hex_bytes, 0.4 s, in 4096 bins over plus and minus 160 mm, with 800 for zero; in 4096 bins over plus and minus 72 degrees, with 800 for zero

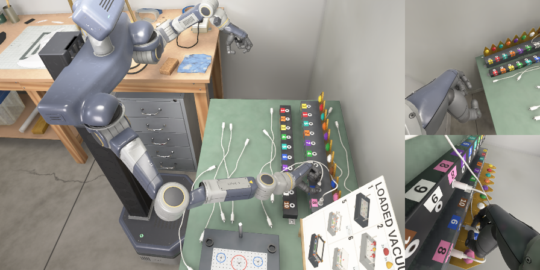R 314 939 566, 86 43 -28, 34 -7 94, 1, tips 20 34 106, 19 56 108, 7 45 63, -10 43 56, -22 42 51. L 78 773 1143, 1 97 -26, -100 0 -3, 17, tips 17 -24 106, 17 -69 108, 6 -44 74, -10 -40 66, -21 -39 60. Base. Camera 1032, -8 74 66, 99 11 0

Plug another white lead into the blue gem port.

7EE7D082C800800800FFF800800800800800800800800800800800800800800800800800800800800800D1F800800800800800800800800800800800800800800800800800800
